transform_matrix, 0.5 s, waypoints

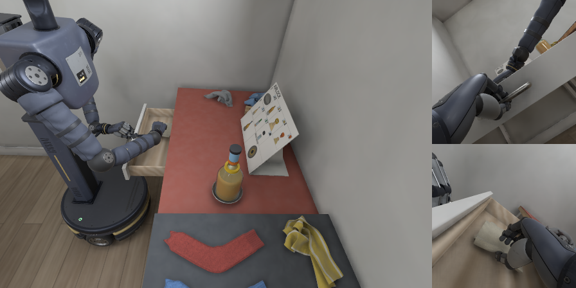R 352 161 678, -2 47 -88, -4 88 47, 24, tips 15 28 124, 21 67 126, 4 67 125, -13 65 122, -28 68 110. L 212 107 680, 84 -12 -52, -52 7 -85, 0, tips 16 -41 124, 23 -50 125, 4 -40 122, -11 -44 120, -27 -48 108. Base. Camera 626 -849 1572, 6 72 -69, 100 0 8
right matrix: -0.999 -0.042 -0.023 0.352 -0.048 0.880 0.473 0.161 0.000 0.473 -0.881 0.678; gripper: 0.024; thumb: 0.015 0.028 0.124; index: 0.021 0.067 0.126; middle: 0.004 0.067 0.125; ring: -0.013 0.065 0.122; little: -0.028 0.068 0.110
left matrix: -0.135 -0.518 0.844 0.212 -0.991 0.069 -0.116 0.107 0.002 -0.852 -0.523 0.680; gripper: 0.000; thumb: 0.016 -0.041 0.124; index: 0.023 -0.050 0.125; middle: 0.004 -0.040 0.122; ring: -0.011 -0.044 0.120; little: -0.027 -0.048 0.108
base: 0.000 0.000 0.000

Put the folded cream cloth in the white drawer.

right matrix: -0.999 -0.043 -0.021 0.351 -0.048 0.884 0.465 0.160 -0.002 0.466 -0.885 0.678; gripper: 0.026; thumb: 0.015 0.026 0.125; index: 0.021 0.067 0.125; middle: 0.004 0.068 0.125; ring: -0.013 0.068 0.121; little: -0.028 0.069 0.110
left matrix: -0.132 -0.522 0.842 0.210 -0.991 0.067 -0.114 0.106 0.003 -0.850 -0.527 0.683; thumb: 0.019 -0.072 0.108; index: 0.020 -0.037 0.119; middle: 0.004 -0.039 0.121; ring: -0.012 -0.043 0.120; little: -0.024 -0.044 0.107
